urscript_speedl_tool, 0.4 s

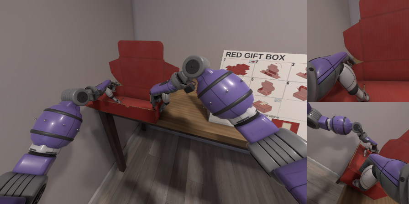R 17 295 382, -7 100 4, -93 -8 36, 1, tips 16 34 123, 17 52 124, 6 47 63, -10 42 56. L -188 308 535, 51 73 45, 11 47 -88, 61, tips 16 7 123, 16 -95 126, 6 -44 74, -10 -40 66. Base. Head 6 34. Camera 349, 0 56 83, 100 0 0

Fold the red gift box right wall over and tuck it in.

speedl(in_tool([-0.002, -0.002, 0.000, -0.08, 0.01, 0.00]), a=5) # right
rq_move(255) # right
set_thumb([0.003, 0.004, -0.007]) # right
set_index([0.002, -0.009, -0.010]) # right
set_middle([0.000, 0.000, 0.000]) # right
set_ring([0.000, 0.002, 0.000]) # right
speedl(in_tool([0.000, 0.000, 0.000, 0.00, 0.00, 0.00]), a=5) # left
rq_move(99) # left
set_thumb([-0.003, -0.003, 0.000]) # left
set_index([0.000, 0.000, 0.000]) # left
set_middle([0.000, 0.000, 0.000]) # left
set_ring([0.000, 0.000, 0.000]) # left
set_base([0.000, 0.000, 0.000])
set_head([0.00, 0.00])
